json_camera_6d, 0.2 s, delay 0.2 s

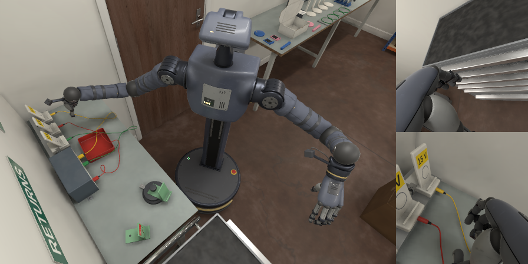R -705 -108 1247, -19 68 71, -60 -65 46, 28, tips 16 17 106, 16 77 108, 6 44 74, -10 41 66, -21 40 59. L 412 259 809, -4 61 80, 31 -75 59, 96, tips 15 12 123, 21 -106 124, 4 -106 125, -13 -107 122, -28 -104 102. Base. Camera 1107, 4 -61 -79
{"right": {"position": [-0.705, -0.108, 1.247], "rotation": [-0.777, 0.339, -0.530, -0.600, -0.653, 0.463], "gripper": 0.028, "thumb": [0.016, 0.017, 0.106], "index": [0.016, 0.077, 0.108], "middle": [0.006, 0.044, 0.074], "ring": [-0.010, 0.041, 0.066], "little": [-0.021, 0.040, 0.059]}, "left": {"position": [0.412, 0.259, 0.809], "rotation": [-0.951, -0.266, 0.159, 0.308, -0.750, 0.585], "gripper": 0.096, "thumb": [0.015, 0.012, 0.123], "index": [0.021, -0.106, 0.124], "middle": [0.004, -0.106, 0.125], "ring": [-0.013, -0.107, 0.122], "little": [-0.028, -0.104, 0.102]}, "base": [0.000, 0.000, 0.000]}

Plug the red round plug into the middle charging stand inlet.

{"done": true}
